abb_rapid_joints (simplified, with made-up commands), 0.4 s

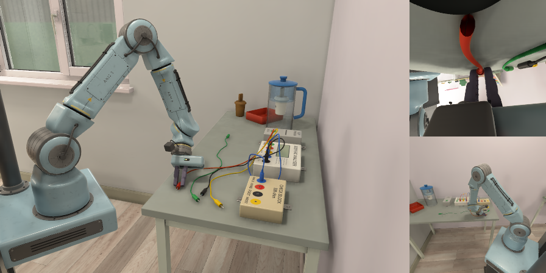R joints -10 40 -15 125 -49 59 -39, 381 -118 794, -46 -53 -71, 75 -66 1, 11. Torso joints 426. Base. Camera -16 -880 1268, 51 78 -35, 84 -55 0
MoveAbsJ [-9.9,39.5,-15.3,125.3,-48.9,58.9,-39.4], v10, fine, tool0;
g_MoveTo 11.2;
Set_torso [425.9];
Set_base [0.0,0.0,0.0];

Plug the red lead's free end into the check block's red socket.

MoveAbsJ [-9.9,34.7,-16.1,126.2,-48.0,59.5,-38.3], v80, fine, tool0;
g_MoveTo 0.0;
Set_base [0.2,0.1,0.0];
